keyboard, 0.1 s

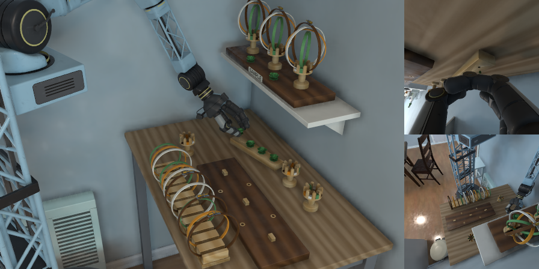R 136 876 1492, 65 69 -31, 41 3 91, 34, tips 0 -10 175, 30 -25 119, 0 47 179, -30 31 178. Base. Camera 949, 0 51 86, 100 0 0

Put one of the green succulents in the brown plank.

> r1 s3 x15
